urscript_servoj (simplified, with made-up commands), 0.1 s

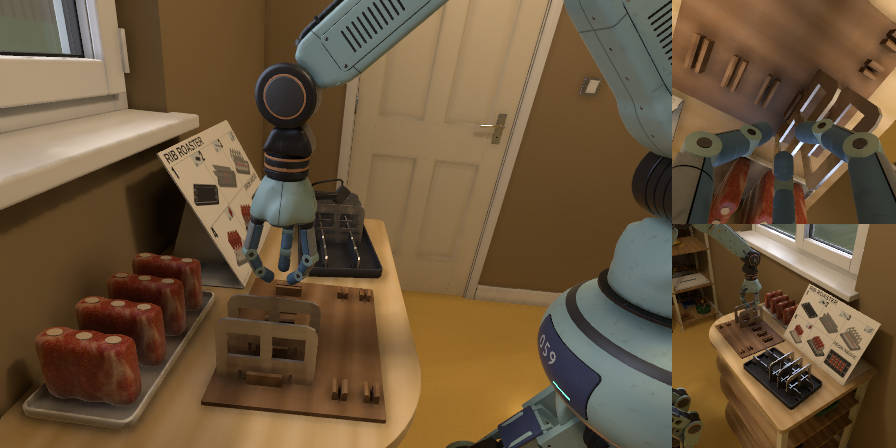R joints 1 31 95 0 46 -92, 515 -12 145, 0 0 -100, -1 100 0, 23, tips 0 -20 147, 17 10 147, -17 10 147. Torso joints 277. Base. Camera 445 455 435, -1 -92 -40, -99 -4 10
servoj([0.0212, 0.5431, 1.6606, 0.0017, 0.7990, -1.5982])
rq_move(213)
set_thumb([0.000, -0.020, 0.147])
set_index([0.017, 0.010, 0.147])
set_middle([-0.017, 0.010, 0.147])
set_torso([0.277])
set_base([0.000, 0.000, 0.0000])

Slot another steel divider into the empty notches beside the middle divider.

servoj([-0.0231, 0.5644, 1.6444, 0.0019, 0.7916, -1.5547])
set_middle([-0.017, 0.009, 0.147])
